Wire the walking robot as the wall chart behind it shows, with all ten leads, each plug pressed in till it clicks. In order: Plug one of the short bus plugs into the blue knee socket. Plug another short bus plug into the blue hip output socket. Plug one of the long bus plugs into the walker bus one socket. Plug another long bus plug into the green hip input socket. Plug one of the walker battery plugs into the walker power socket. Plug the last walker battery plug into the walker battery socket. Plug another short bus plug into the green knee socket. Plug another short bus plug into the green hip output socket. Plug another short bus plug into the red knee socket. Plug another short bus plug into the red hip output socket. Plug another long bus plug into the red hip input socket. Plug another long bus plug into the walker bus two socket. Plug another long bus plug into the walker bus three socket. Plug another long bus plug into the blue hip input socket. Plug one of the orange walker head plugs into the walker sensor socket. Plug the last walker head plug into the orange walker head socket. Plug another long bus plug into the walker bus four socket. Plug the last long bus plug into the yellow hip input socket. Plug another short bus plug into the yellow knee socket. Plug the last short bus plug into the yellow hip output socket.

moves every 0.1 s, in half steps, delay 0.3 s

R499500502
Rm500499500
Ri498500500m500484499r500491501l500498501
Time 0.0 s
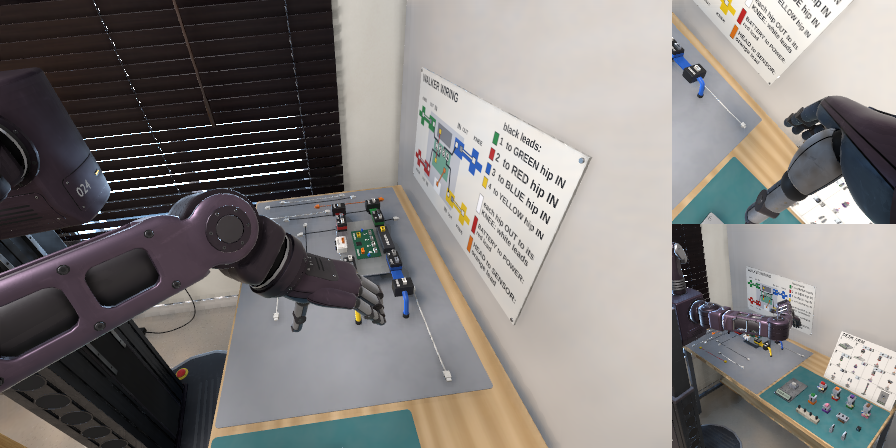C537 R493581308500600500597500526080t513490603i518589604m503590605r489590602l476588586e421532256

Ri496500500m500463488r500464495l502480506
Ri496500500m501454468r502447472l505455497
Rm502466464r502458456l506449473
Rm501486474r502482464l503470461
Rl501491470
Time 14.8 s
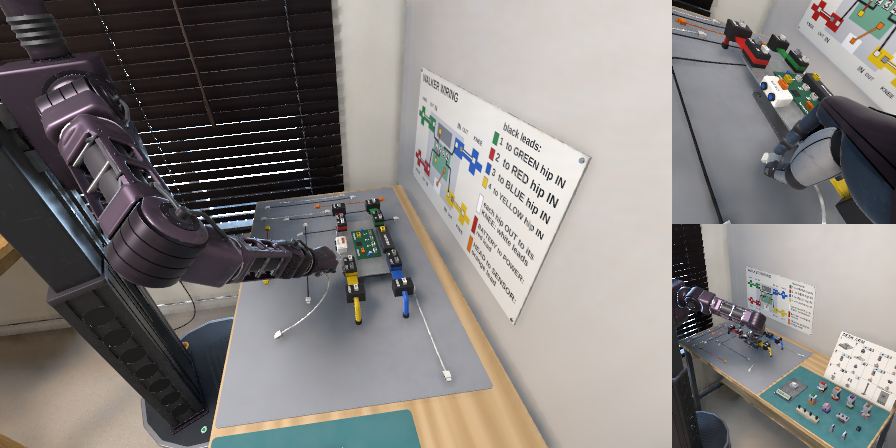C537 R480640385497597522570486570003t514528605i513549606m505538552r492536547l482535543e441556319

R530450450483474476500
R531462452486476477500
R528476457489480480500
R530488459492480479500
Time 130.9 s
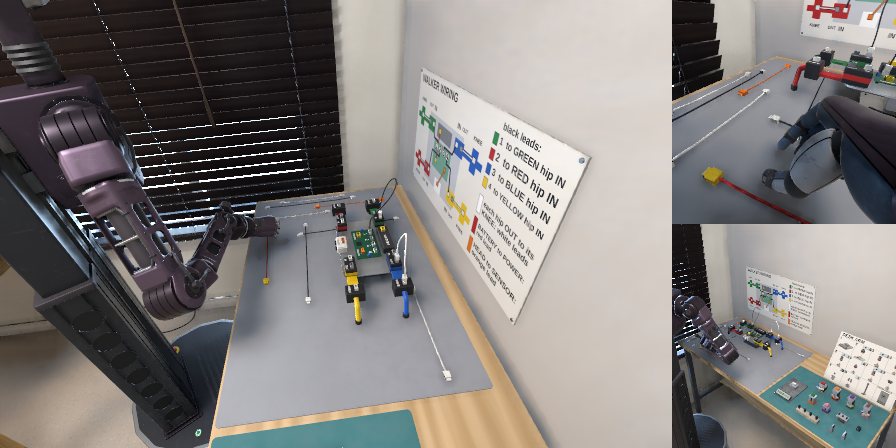C537 R433648445494578562597490521014t513521604i512558605m505537562r492534555l482533550e413608345

R489520522
R495512514
hold
hold
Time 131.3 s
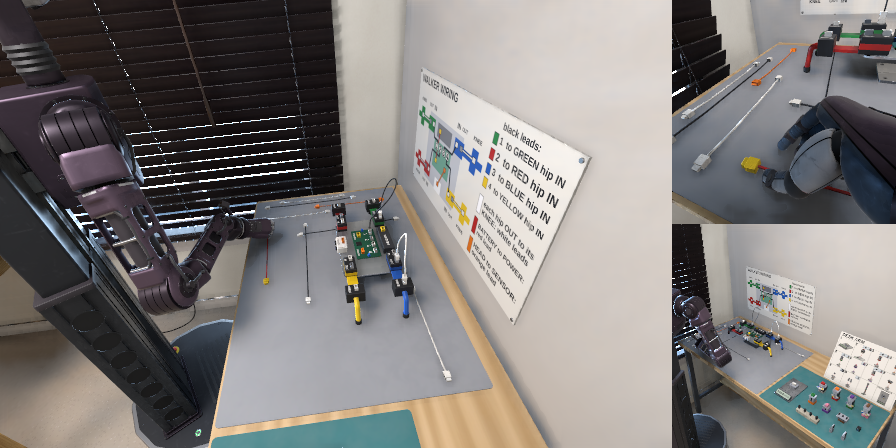C537 R427652452489572569599500516014t513521604i512558605m505537562r492534555l482533550e406612351

hold
hold
R501502502
R501502504
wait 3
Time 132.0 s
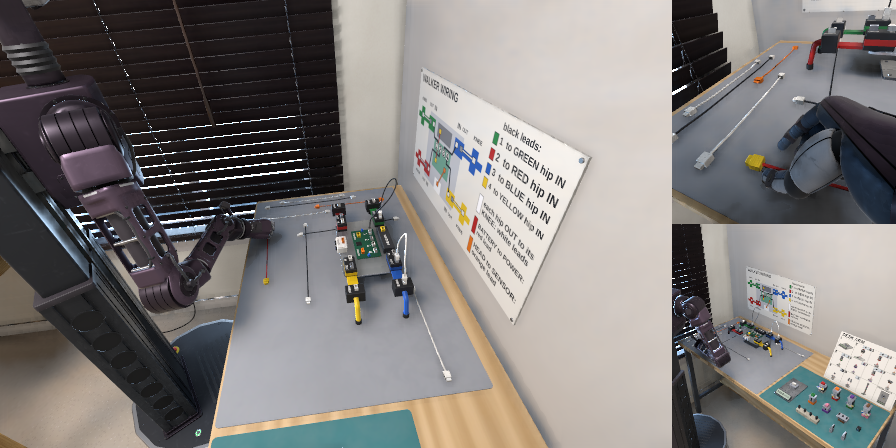C537 R427653453489572569599500516014t513521604i512558605m505537562r492534555l482533550e405613352

R500504506
R499510511
R497514519498500501500
R496516522
R496516524
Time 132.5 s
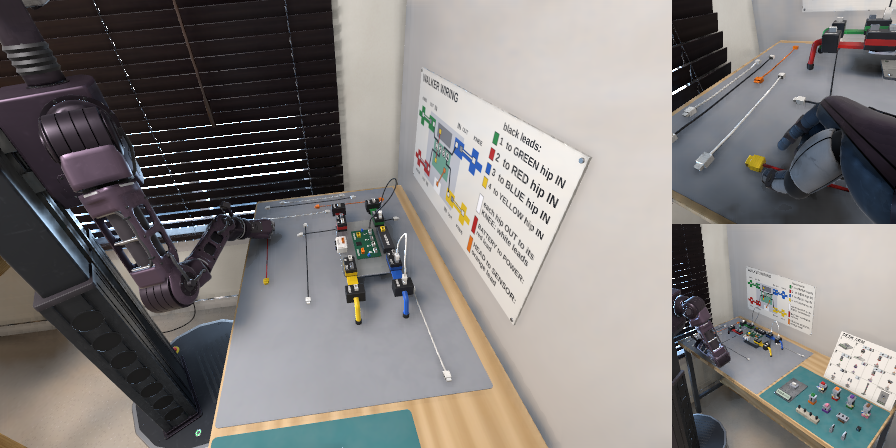C537 R427654454489572569599500516014t513521604i512558605m505537562r492534555l482533550e405614354

R497516519
R498512515
R498508509
R499506504
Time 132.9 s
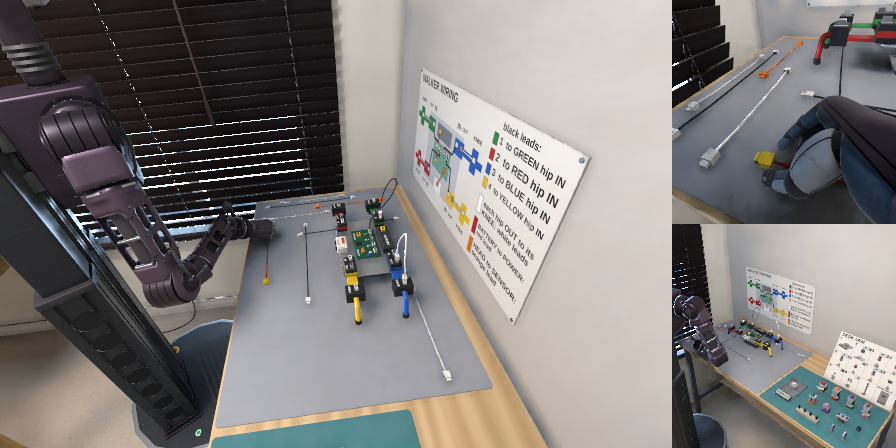C537 R426657458489572568599500516014t513521604i512558605m505537562r492534555l482533550e403615358

hold
Rt499500501
Rt499504500i500496500
hold
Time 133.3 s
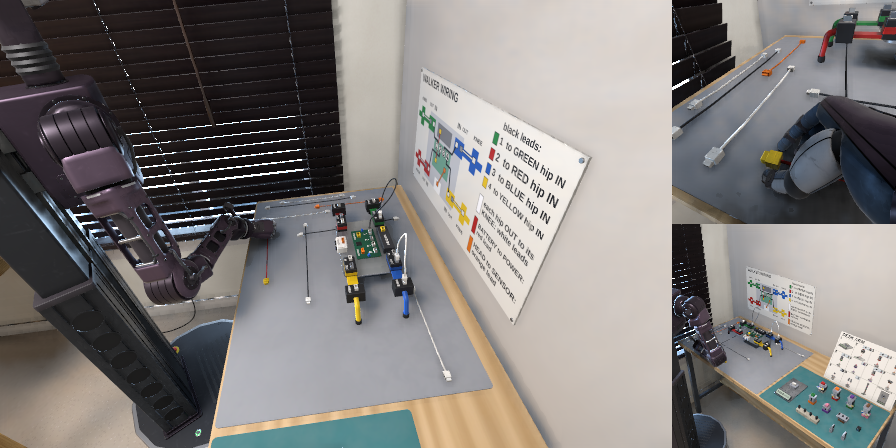C537 R426658459489572568599500516013t513521604i513557605m505537562r492534555l482533550e403615359

Rt499505500i500495500
Rt499505500i500494500
hold
Rt499505500i501493500
R495506503499500502500t499505500i501492499
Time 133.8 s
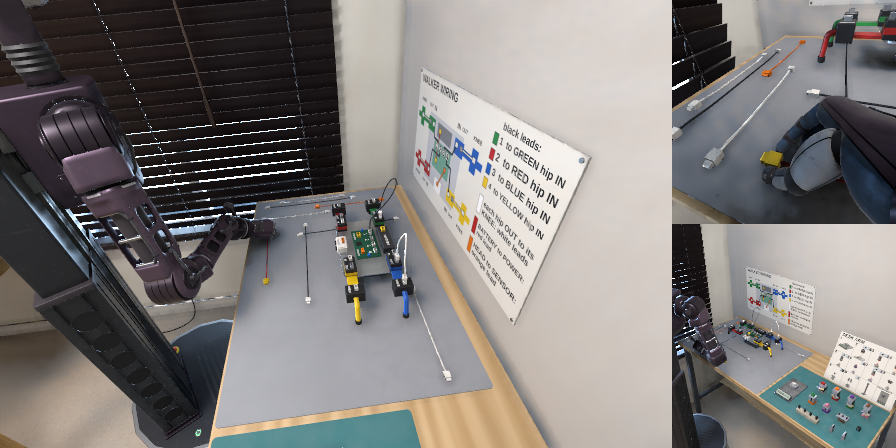C537 R426658459489572568599499516009t513524605i513555606m505537562r492534555l482533550e403615359

Rt499505500i501491499
Rt500504499i501492498
Rt501511496i502484495m500500498r500500499l500501499
Rt502519492i504477490m500500497r500500497l501500498
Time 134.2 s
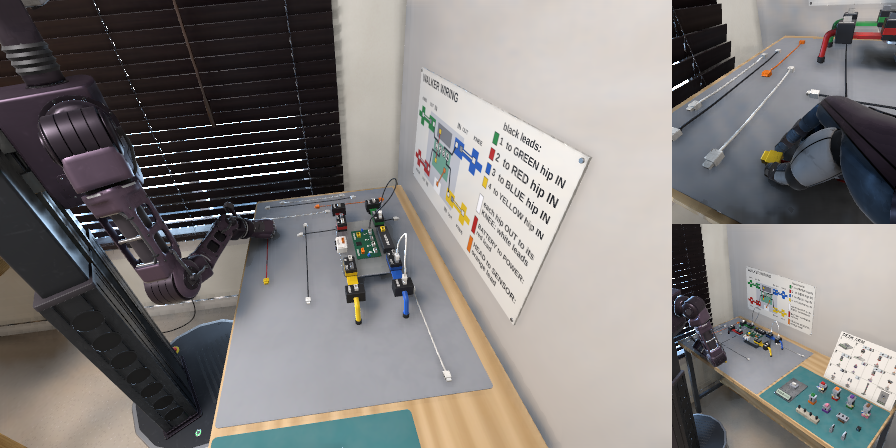C537 R426658459489572568599500516004t513528605i513552607m505537562r492534555l482533550e403615359

Rt502522491i504476489l501500498
Ri505475489m500500497r500500498l501500498
Rr500500498l500500498
Rm500500497r500500498l500500498
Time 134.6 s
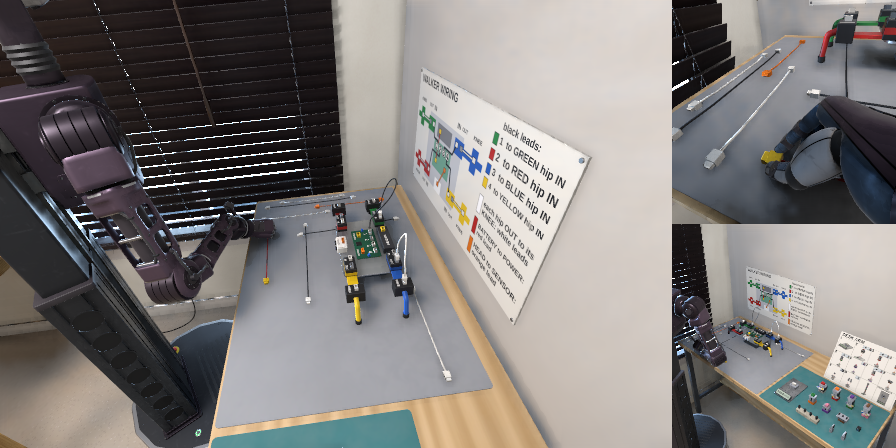C537 R426658460489572568599500516002t513529604i513551606m505537560r492534553l483533548e403615360

Rr500500498l500500498
hold
Rm500500498r500500498l500501498
R499498496498500501500
R503486489498500499500e515494486
